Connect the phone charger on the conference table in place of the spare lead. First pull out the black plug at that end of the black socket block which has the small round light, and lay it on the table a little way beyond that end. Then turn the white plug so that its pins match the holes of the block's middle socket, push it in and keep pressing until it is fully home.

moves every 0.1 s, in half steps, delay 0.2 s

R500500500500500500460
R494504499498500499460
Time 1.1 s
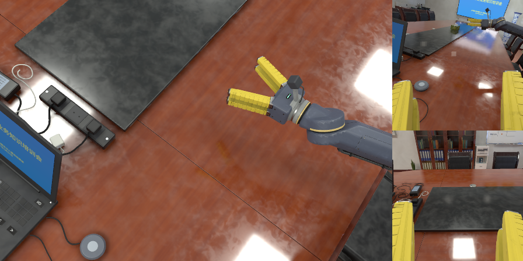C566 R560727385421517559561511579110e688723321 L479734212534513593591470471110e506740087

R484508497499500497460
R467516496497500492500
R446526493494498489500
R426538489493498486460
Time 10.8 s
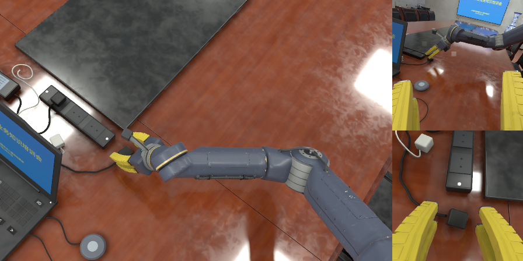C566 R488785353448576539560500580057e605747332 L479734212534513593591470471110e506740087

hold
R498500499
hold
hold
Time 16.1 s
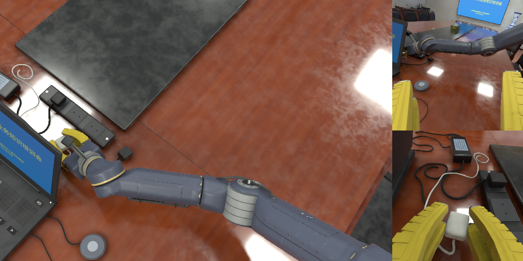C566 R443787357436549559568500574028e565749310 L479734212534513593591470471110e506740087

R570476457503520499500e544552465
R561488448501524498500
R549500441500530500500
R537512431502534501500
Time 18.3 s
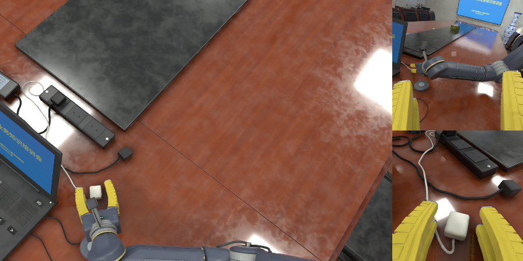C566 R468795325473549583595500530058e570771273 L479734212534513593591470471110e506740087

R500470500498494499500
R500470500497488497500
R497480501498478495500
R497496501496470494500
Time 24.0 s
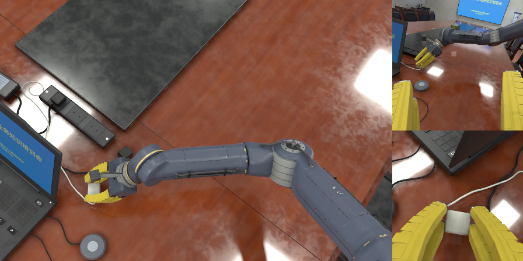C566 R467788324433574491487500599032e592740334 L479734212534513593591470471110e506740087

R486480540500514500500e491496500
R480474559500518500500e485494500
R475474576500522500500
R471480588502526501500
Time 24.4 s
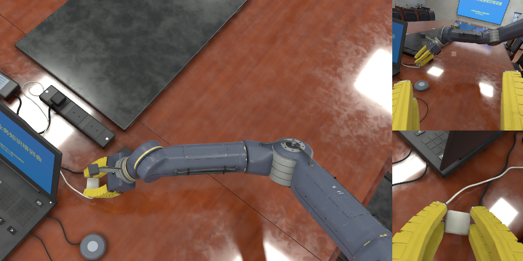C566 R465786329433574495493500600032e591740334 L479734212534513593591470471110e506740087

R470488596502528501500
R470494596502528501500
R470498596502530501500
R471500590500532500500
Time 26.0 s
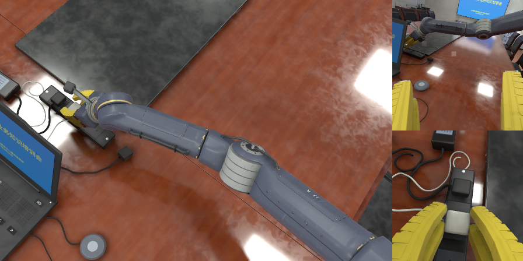C566 R448782382443574536554500584032e560727325 L479734212534513593591470471110e506740087

R498518499
R500522500
R500522500
R502522501
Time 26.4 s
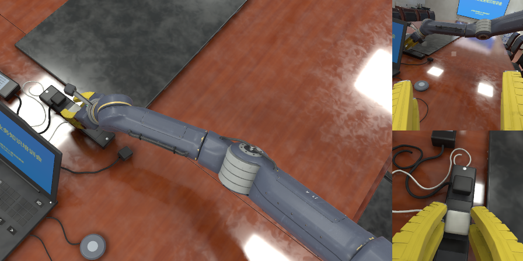C566 R448785382443574536554500584032e559728325 L479734212534513593591470471110e506740087

R500520500
R503526499
R503532499
R503536499
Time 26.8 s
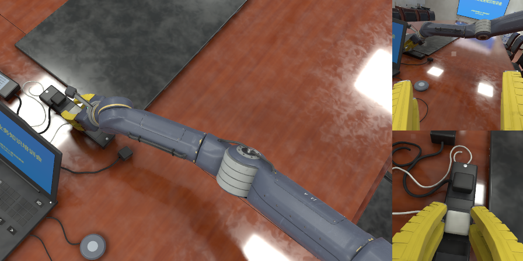C566 R448788382443573536554500584032e558728323 L479734212534513593591470471110e506740087

R503536497
R505536498499502497500
hold
R506534496
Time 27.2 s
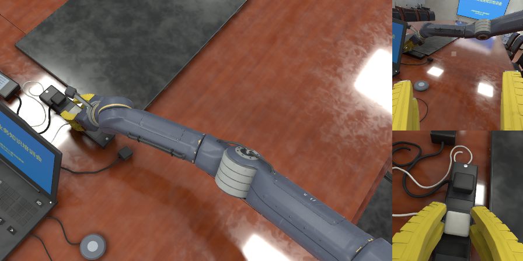C566 R448789383442573536553500585033e557728323 L479734212534513593591470471110e506740087

R506528496
R505522498
R503516497
R503508497
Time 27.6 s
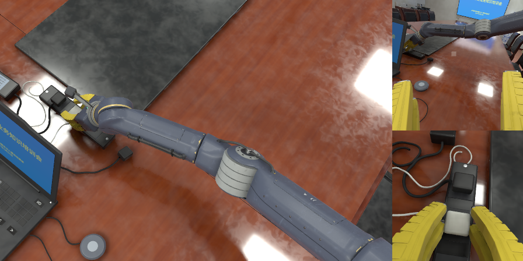C566 R448788382443573537554500584033e557728323 L479734212534513593591470471110e506740087

R503502497
R503496499
hold
hold
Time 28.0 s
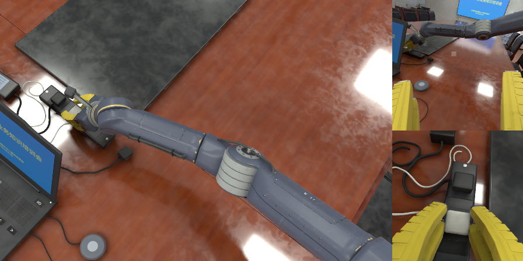C566 R448788382443574537554500584032e558728323 L479734212534513593591470471110e506740087

R501496498498500499524
hold
hold
R503496499
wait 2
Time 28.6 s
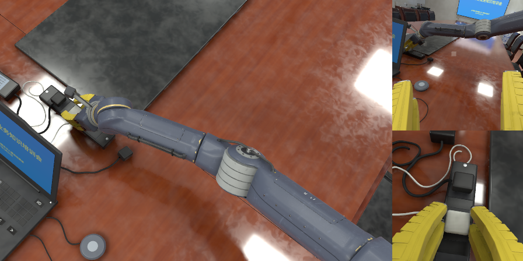C566 R448788382443574537554500584032e558728323 L479734212535513593591470471110e506740087

hold
hold
R500498500
R503490497
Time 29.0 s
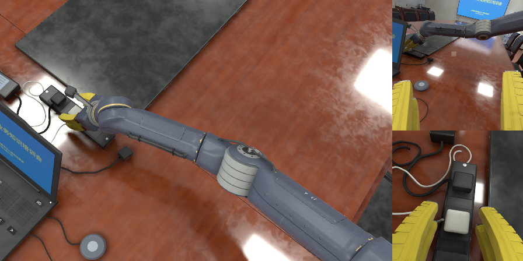C566 R449788382443574536554500584057e558728324 L479734212534513593591470471110e506740087

R512480492500500500540
R524466485500500500540
R535456476500500500540
R552450462501500503540e582526532
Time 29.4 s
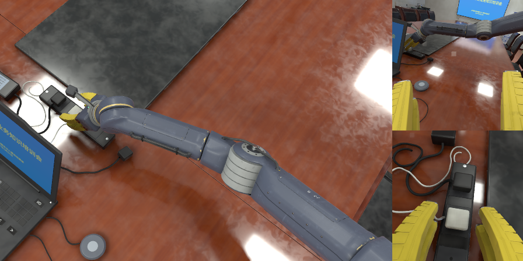C566 R450784381444574537554500584057e561729325 L479734212534513593591470471110e506740087

R569446450501500503540e594526534
R575446446499498502540e594516534
R571448444499498502531
R565454448
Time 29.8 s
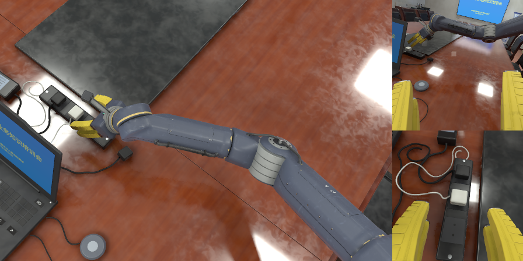C566 R463773372442573538554500584085e579734333 L479734212535513593591470471110e506740087

R556460457500500500500
R540472470
R523484482
R510492493
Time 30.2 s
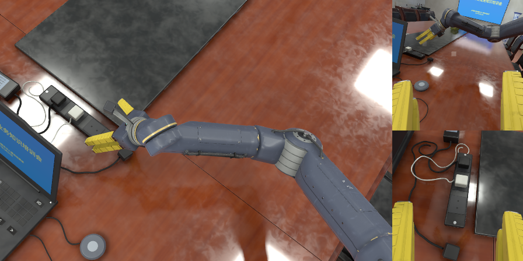C566 R476763361441572538554500584110e595734339 L479734212535513593591470471110e506740087

hold
hold
hold
hold
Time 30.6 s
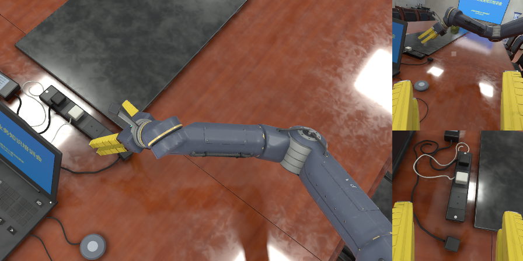C566 R478761360442572538554500584110e598734340 L479734212534513593591470471110e506740087

hold
hold
hold
hold
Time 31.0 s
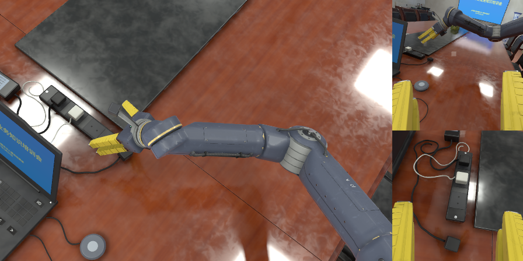C566 R478761360442572538554500584110e598734340 L479734212534513593591470471110e506740087

hold
hold
hold
hold
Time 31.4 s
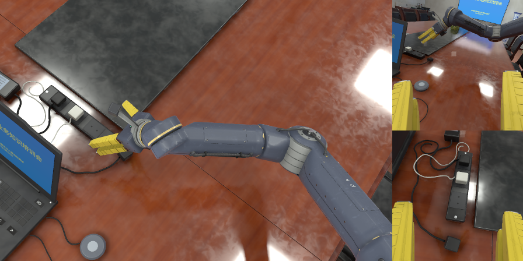C566 R478761360442572538554500584110e598734340 L479734212534513593591470471110e506740087

done
